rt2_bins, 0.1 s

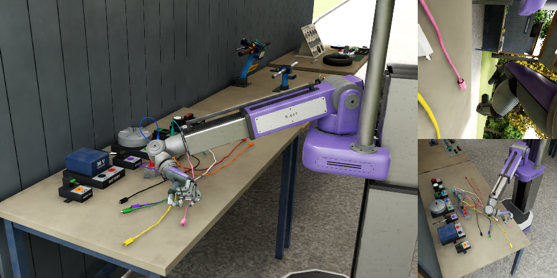R 490 434 68, -17 79 -59, -98 -16 7, 11, tips 18 26 104, 17 69 106, 6 36 87, -9 32 78, -18 32 70. Base. Camera 38 1626 805, 27 -89 -37, -95 -30 1

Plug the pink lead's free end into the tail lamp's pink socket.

0 128 128 126 128 128 129 227 128 130 128 129 126 128 128 128 128 128 128 128 128 128 128 128 128 128
